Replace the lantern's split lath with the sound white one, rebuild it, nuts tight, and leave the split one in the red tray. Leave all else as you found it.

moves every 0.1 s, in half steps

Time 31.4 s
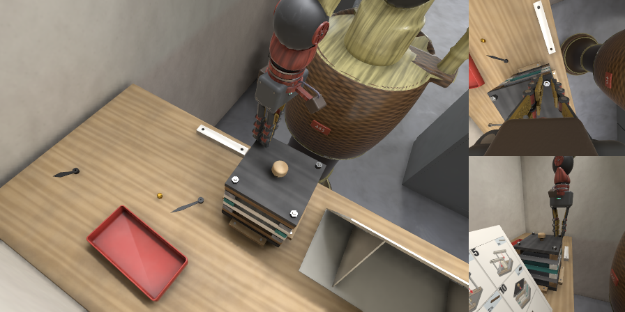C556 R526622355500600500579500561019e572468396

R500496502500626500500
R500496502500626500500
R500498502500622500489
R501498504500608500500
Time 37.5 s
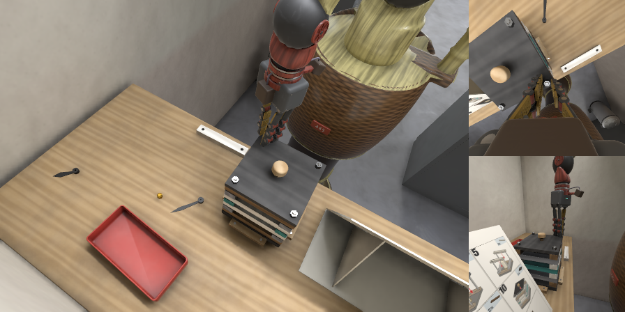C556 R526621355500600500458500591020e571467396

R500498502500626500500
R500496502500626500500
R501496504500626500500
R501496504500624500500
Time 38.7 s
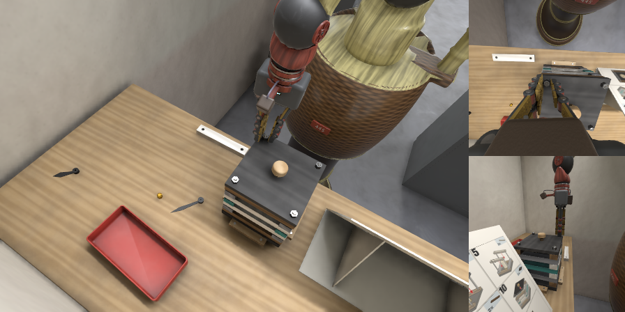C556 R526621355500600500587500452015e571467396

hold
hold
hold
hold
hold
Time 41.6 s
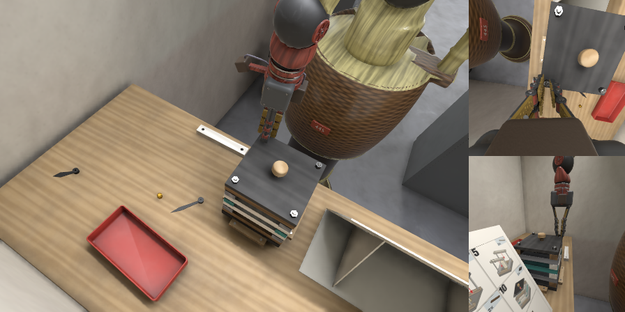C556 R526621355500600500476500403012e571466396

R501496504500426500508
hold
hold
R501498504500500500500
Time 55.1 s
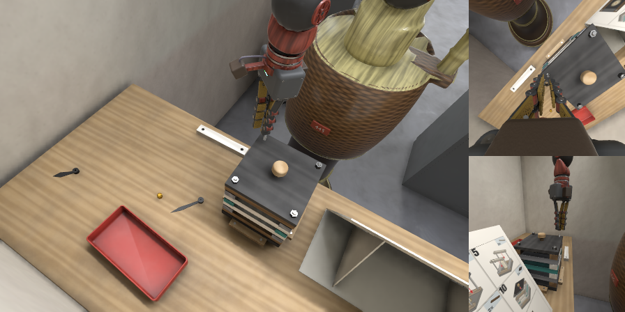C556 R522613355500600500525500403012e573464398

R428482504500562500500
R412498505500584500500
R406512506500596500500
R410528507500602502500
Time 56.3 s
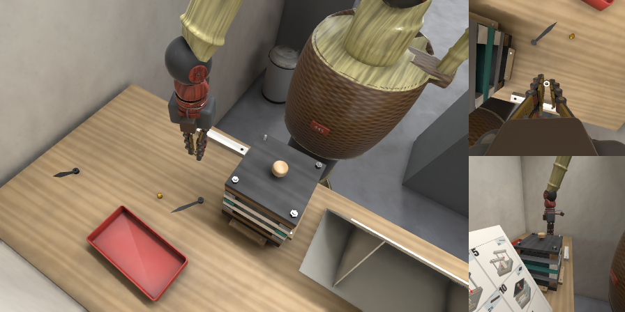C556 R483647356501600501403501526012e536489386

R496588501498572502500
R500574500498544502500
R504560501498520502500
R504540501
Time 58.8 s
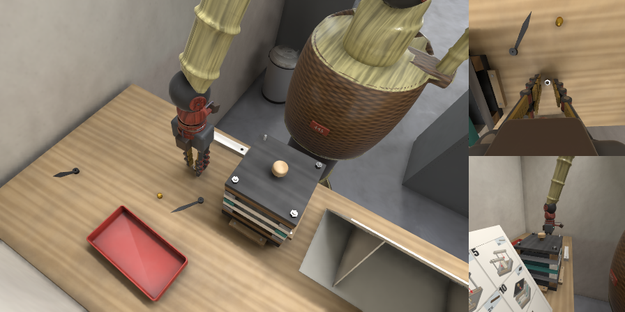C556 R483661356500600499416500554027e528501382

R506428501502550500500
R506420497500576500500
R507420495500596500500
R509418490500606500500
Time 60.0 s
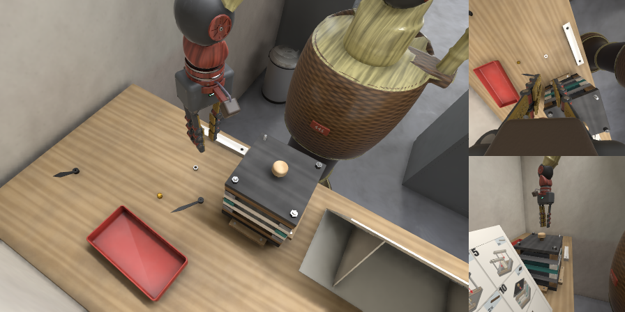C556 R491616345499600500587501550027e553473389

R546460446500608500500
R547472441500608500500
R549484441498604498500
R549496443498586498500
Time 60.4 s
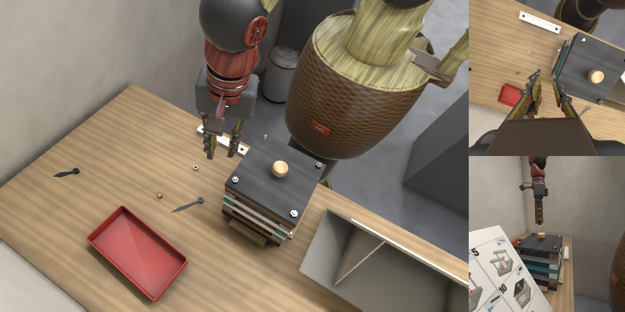C556 R501610333500600500597500477027e559471386

R544504448498562500500
R532516462500536500500
R519524481
R507526495498504498500
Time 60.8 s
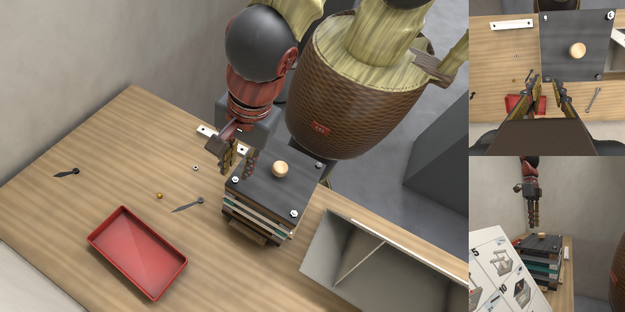C556 R508613325500600501586501449027e561473381

R500520502
R499512504
hold
hold
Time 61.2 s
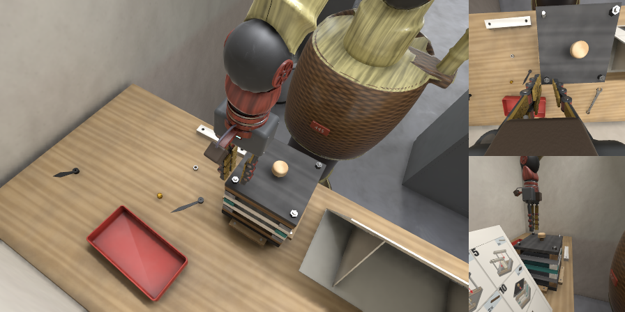C556 R508617325500600500586500448027e560474379

R502498502
hold
hold
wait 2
R499496504
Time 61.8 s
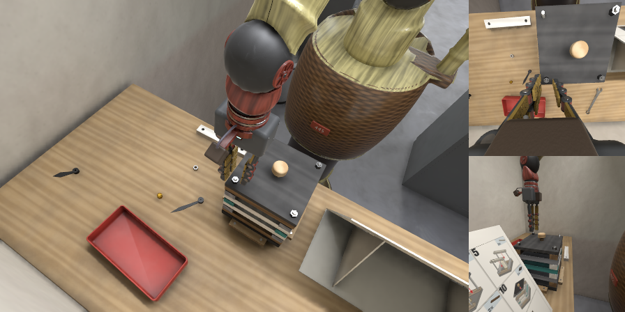C556 R508617324500600500586500448027e560474379

hold
R499498504
R501498504
hold
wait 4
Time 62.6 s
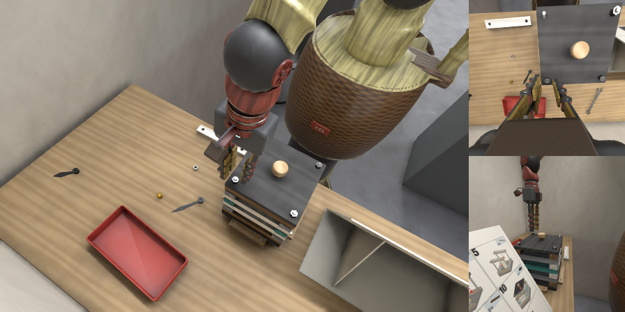C556 R508617325500600500586500448027e559474380

R500508502
R502518502500500500473
R503522504
R500518502
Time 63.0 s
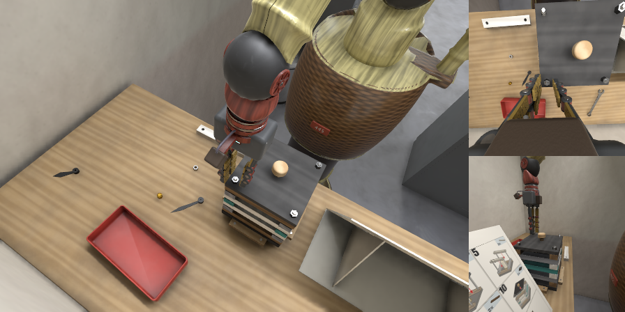C556 R508621325500600500586500448027e558476378

hold
R503502504
hold
hold
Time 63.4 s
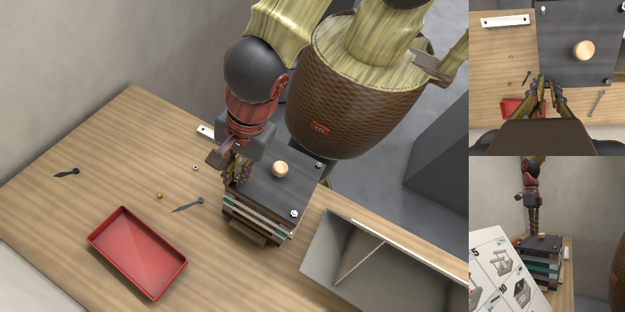C556 R508622325500600500586500448013e558476378

R500496502
hold
hold
R500496502500450500500
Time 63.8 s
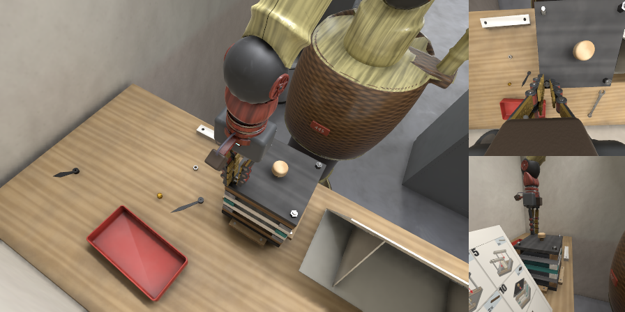C556 R508622325500600500587500450012e558476378

R500496502500402500500
R500496502500380500500
R500496502500378500500
R502496502500378500500
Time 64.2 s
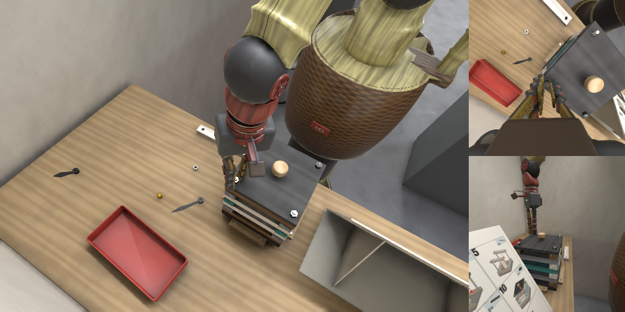C556 R508622325500600500595500532012e558476378

R502496502500378500500
R502496502500378498500
R502496502500378498500
R502496502500378498500
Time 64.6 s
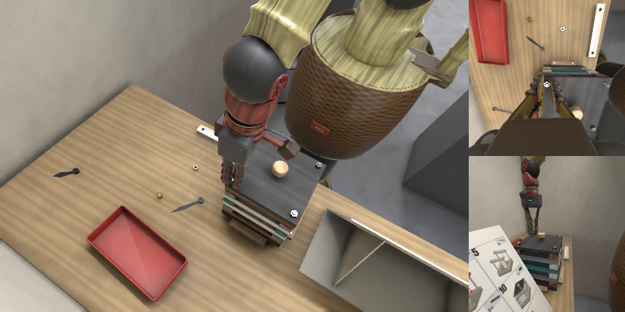C556 R508622325500600500536500593012e558476378

R504496501500378500500
R505496503502378500500
R505496503502378500500
R503496504502378498500
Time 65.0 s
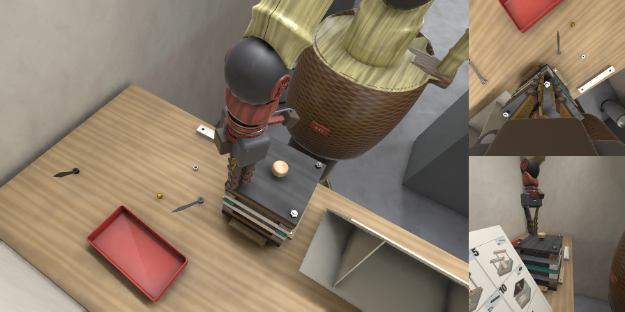C556 R508622325499600500452500588012e558476378

R503496504500378498500
R503496506500378498500
R503496506502378500500
R503496504502378500500
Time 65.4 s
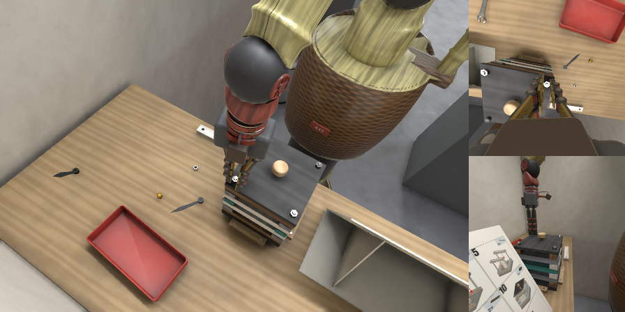C556 R508622325499600500402499519012e558476378

R503496504502378498500
R503496504500378498500
R501496504500378500500
R501496504500378500500
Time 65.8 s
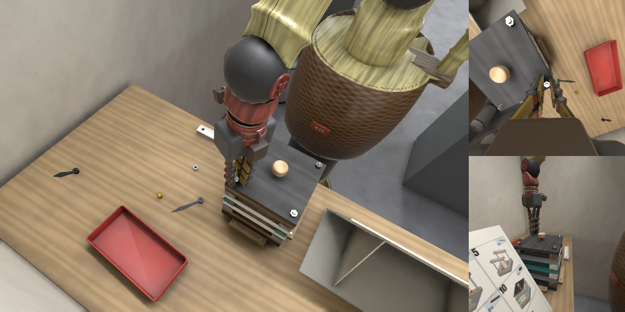C556 R508622325500600500422500437012e558476378

R501496504500378500500
R501496504500378500500
R500496502500386500510
R500496502500426500507
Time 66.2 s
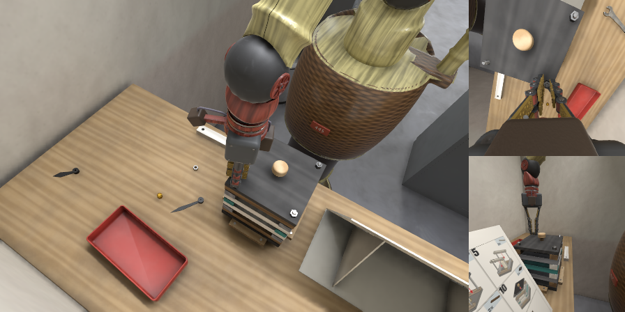C556 R508622325500600500493500400012e558476378

R498496502500470500500
hold
R500498502
hold
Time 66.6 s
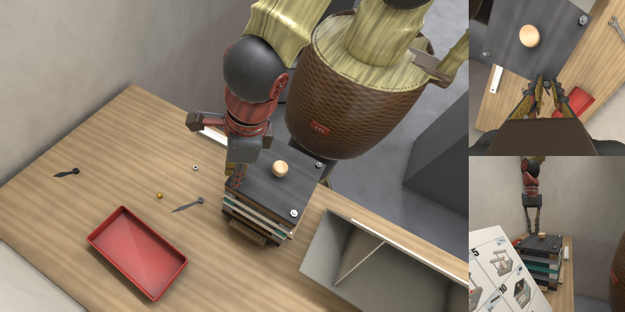C556 R508622325500600500498500400019e558476378

hold
hold
R501496504500550500500
R500496502500600500500
R500496502500624500500
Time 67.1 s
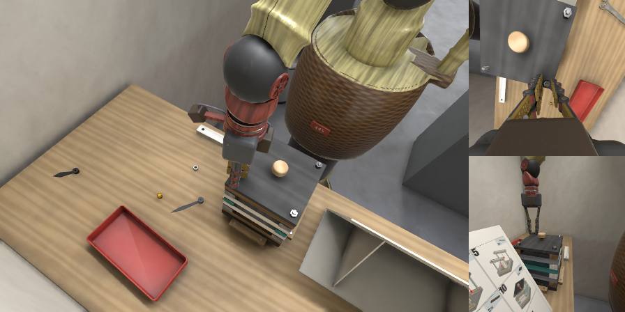C556 R508622325500600500465500406019e558476378

R502498502500624500500
R501498504500626502500
R501498504500626502500
R500496502500626500500
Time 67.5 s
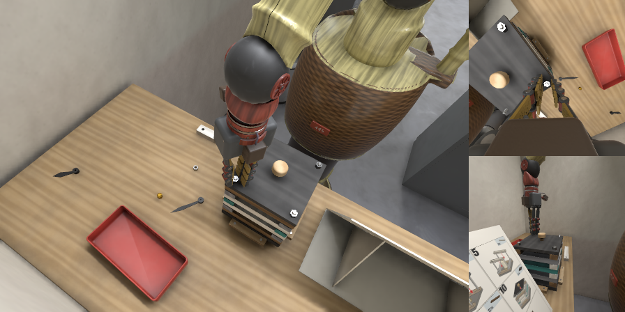C556 R508622325500600500405500469019e558476378

R500496502500626500500
R500496502500626500500
R500498502500624500500
R500498502500624500500
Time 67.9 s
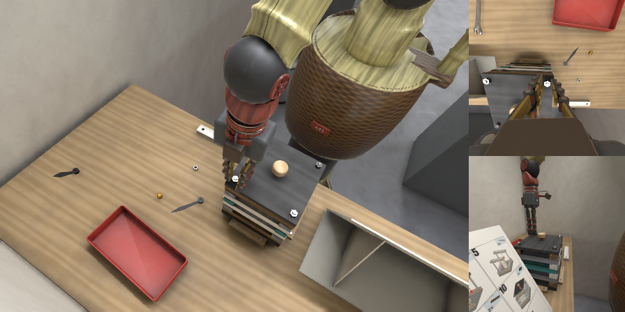C556 R508622325500600500416500554019e558476378

R500496502500626502500
R501496504500626502500
R503496504500626500500
R503498504498626500500
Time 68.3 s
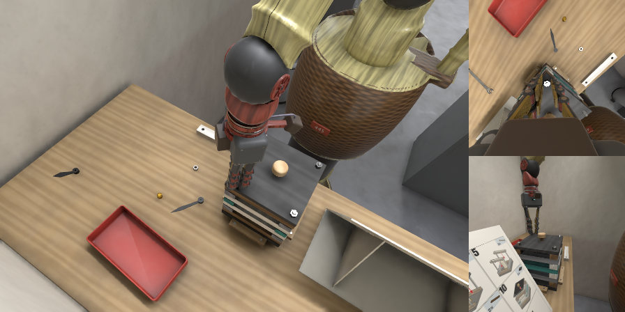C556 R508622325500600500490500600019e558476378

R500496502498626502500
R500496502500624500500
R500496502500624500500
R500498502500626500500
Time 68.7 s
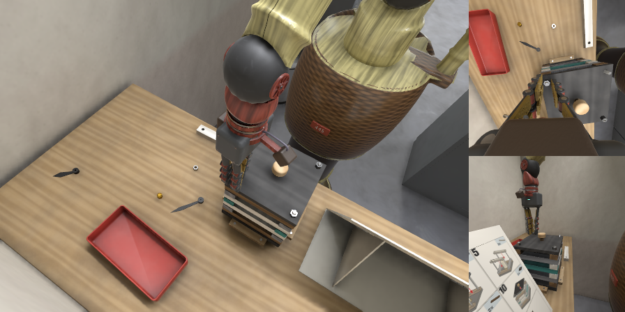C556 R508622325500600500571500570019e558476378

R500498502500626502500
R500496502500626502500
R500496502500622502489
R500496502498608500500
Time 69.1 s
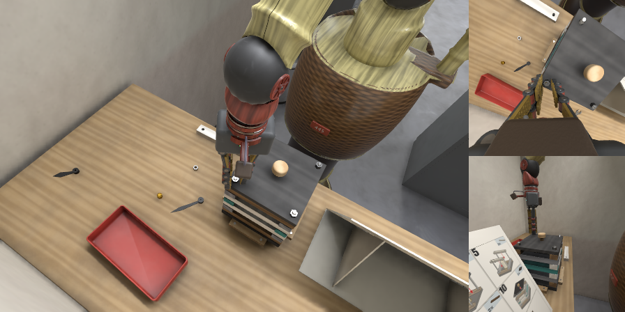C556 R508622325500600500599500488019e558476377

R500498502498588500500
R501498504500554500500
hold
hold
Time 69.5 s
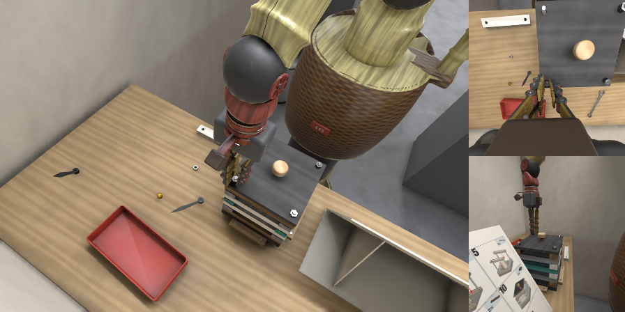C556 R508622325500600500586500448012e558476378

hold
R500496502500500500496
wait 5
R500496502500452500500
R500496502500402500500
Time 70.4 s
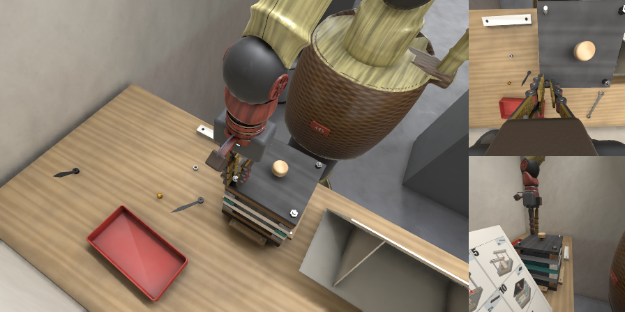C556 R508622325500600500591500458012e558477378

R500496502498380500500
R500496502498378500500
R500496502500378498500
R500496502500378500500
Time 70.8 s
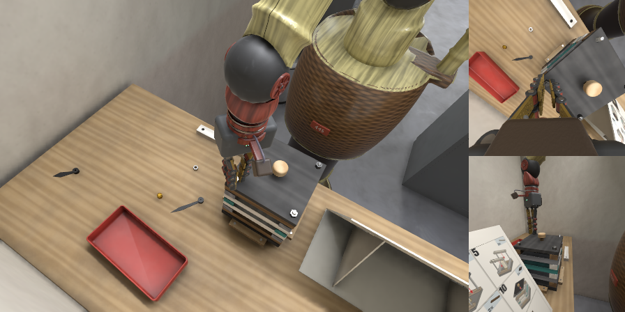C556 R508622325500600500590500543012e558476378

R500496502500378500500
R500496502500378500500
R500496500500378498500
R502496500500378498500
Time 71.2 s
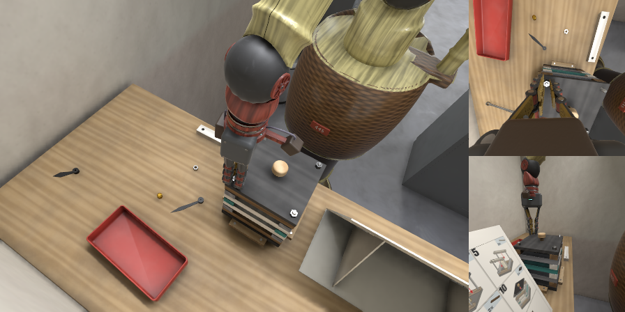C556 R508622325500600500526500597012e558476378

R502496500500378500500
R502496500500378500500
R502496502500378498500
R502496502500378498500
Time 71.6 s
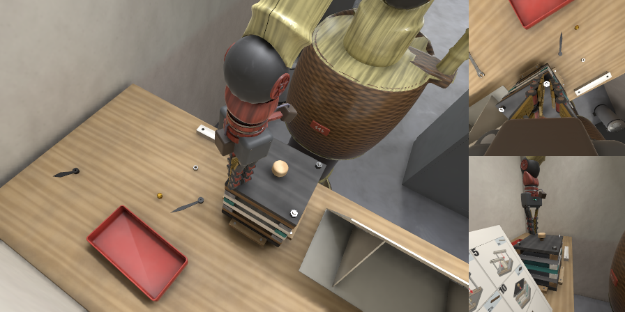C556 R508622325500600500442500582012e558476378

R502496502500378500500
R502496502500378500500
R502496502500378498500
R502496502500378498500
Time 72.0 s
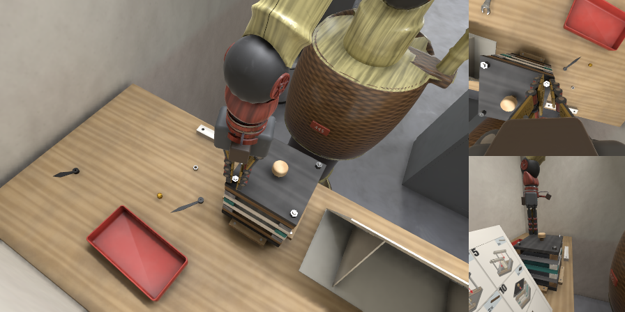C556 R508622325500600500400500509012e558476378

R502496502500378500500
R502496502500378500500
R502496502500378500500
R502496502500378498500
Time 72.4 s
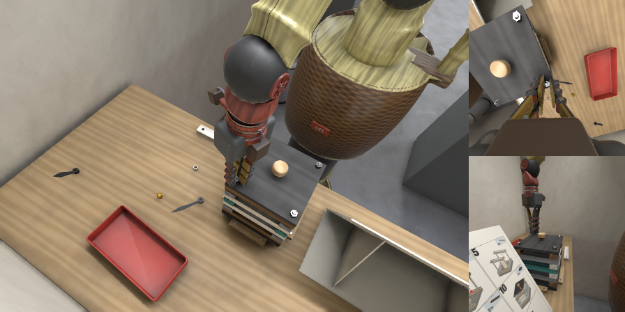C556 R508622325500600500429500429012e558476378

R502496502500378498500
R503496504500386500510
R503496504500426500508
R503496504500470500500
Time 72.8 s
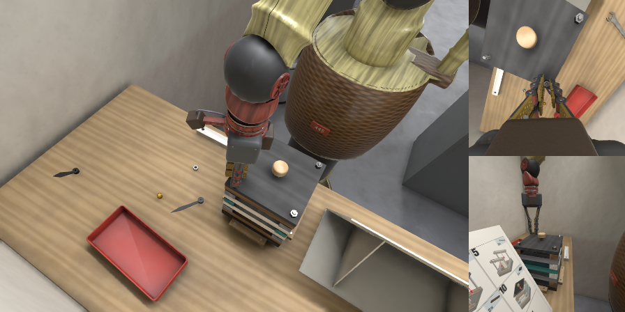C556 R508622325500600500496500400012e558476378

hold
hold
hold
hold
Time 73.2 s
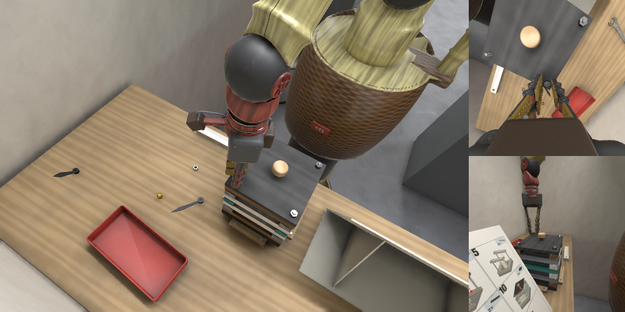C556 R508621325500600500498500400020e558476378

R498498500
hold
hold
hold
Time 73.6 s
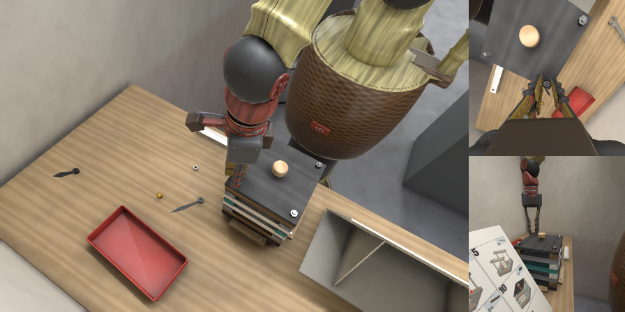C556 R508622325500600500498500400020e558476378

R503496504500550500500
R503496504500600500500
R500498502500624500500
R500498502500624502500
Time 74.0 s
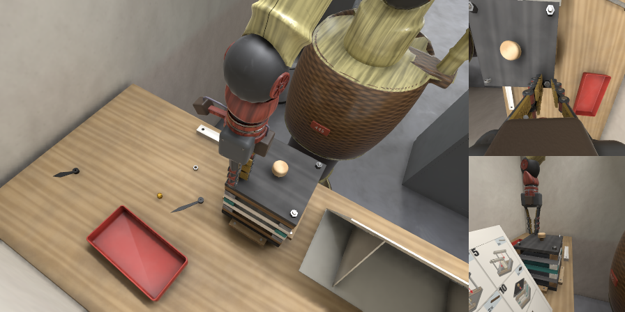C556 R508621325500600500445500416020e558476378

R500498502500626502500
R500496502500626500500
R500496502500626500500
R500496502500626500500
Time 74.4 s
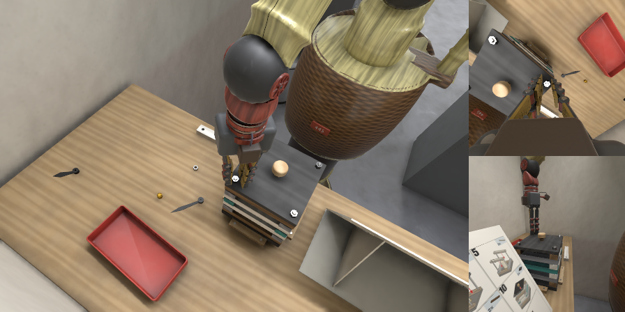C556 R508621325500600500400500491020e558476378

R500498502500624502500
R501498504500624502500
R501496504500626500500
R500496502498626500500
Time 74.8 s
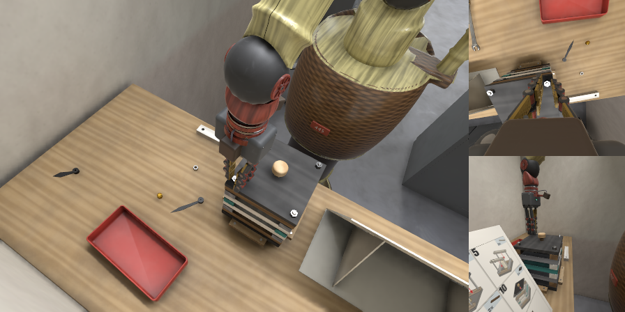C556 R508622325500600500430500572020e558476378

R500496502498626502500
R502498502500626500500
R500496502500626500500
R500496502500626500500
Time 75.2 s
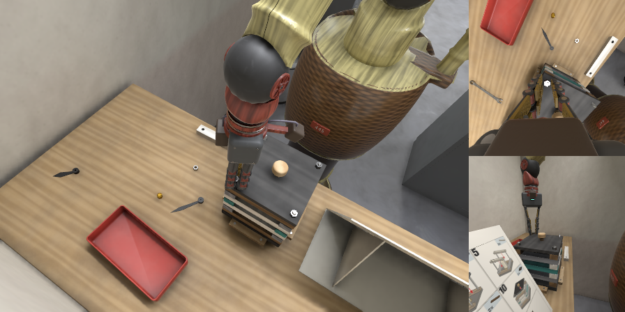C556 R508621325500600500513500599020e558476378

R501496504500624502500
R501498504500624502500
R500498502500626500500
R500496502498626500500
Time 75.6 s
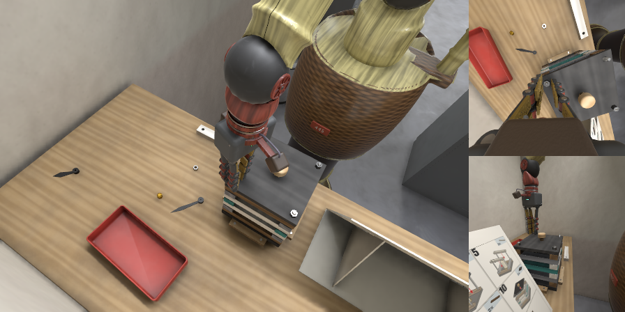C556 R508622325500600500585500552020e558476378

R500496502498626502500
R500496502500622502488
R502498502500608500500
R500498502500588500500
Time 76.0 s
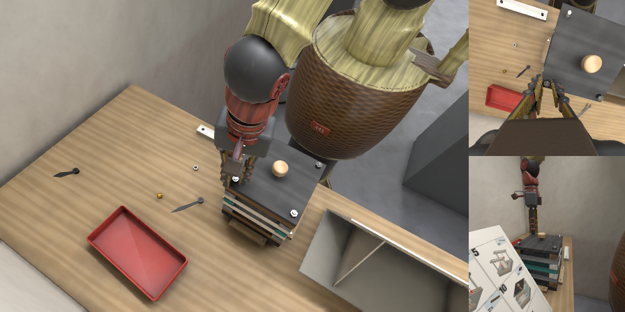C556 R508621325500600500595500470020e558476378

R501498504500554500500
hold
hold
hold
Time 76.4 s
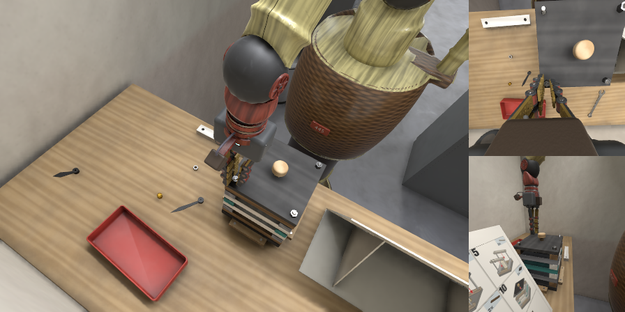C556 R508622325500600500586500448012e558476378

hold
R500496502500500500496
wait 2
R500496502500452500500
R500496502500402500500
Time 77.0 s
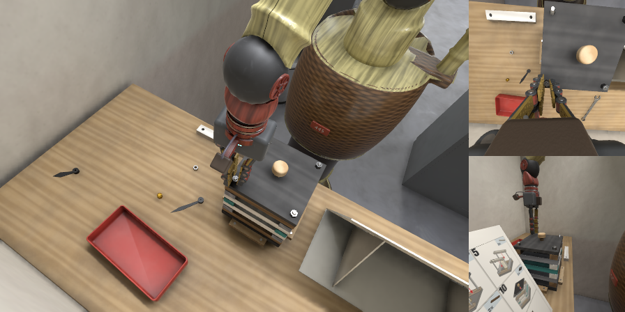C556 R508622325500600500595500468012e558476378

R500496502500380500500
R500496502500378500500
R500496502500378498500
R500496502500378498500
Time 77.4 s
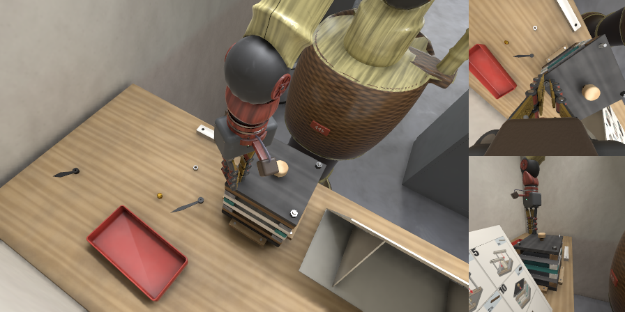C556 R508622325500600500585500552012e558476378

R500496502500378498500
R500496502500378498500
R500496502500378498500
R500496502500378498500
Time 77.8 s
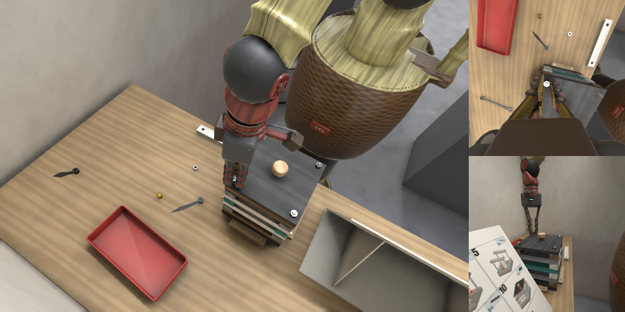C556 R508621325500600500515500599012e558476378

R502496502500378500500
R502496502498378500500
R502496502500378498500
R502496502500378498500
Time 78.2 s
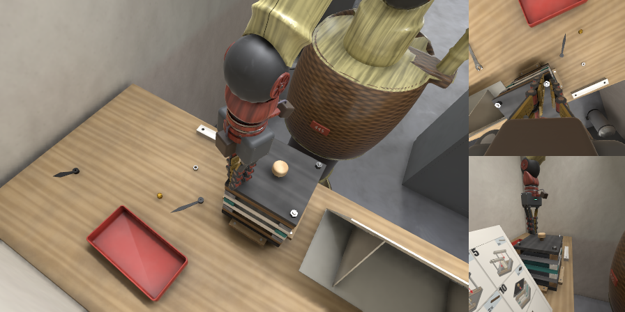C556 R508621325500600500434500575012e558476378

R502496502500378498500
R502496502500378500500
R502496502500378500500
R502496502500378500500
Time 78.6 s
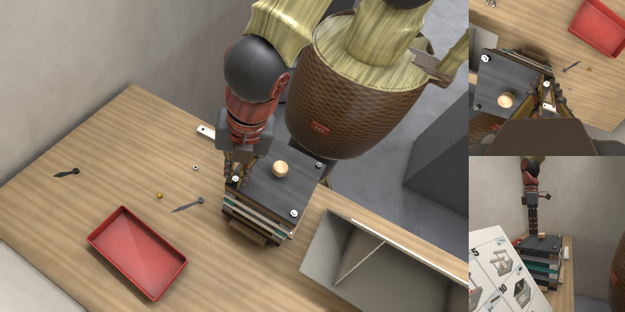C556 R508621325500600500400500498012e558476378

R502496502500378498500
R502496502500378498500
R502496502500378500500
R503496504500378500500
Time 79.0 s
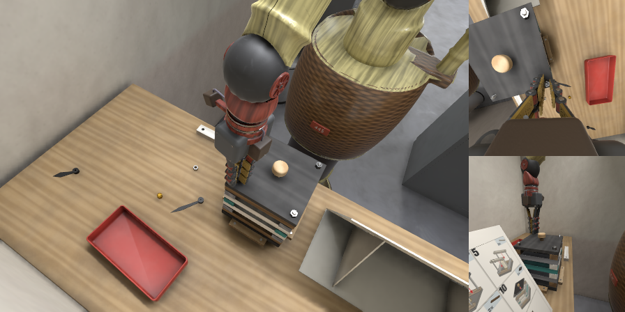C556 R508621325500600500438500422012e558476378

R503496504500378500500
R503496504500386500510
R503496504500426500508
R501496504500470500500
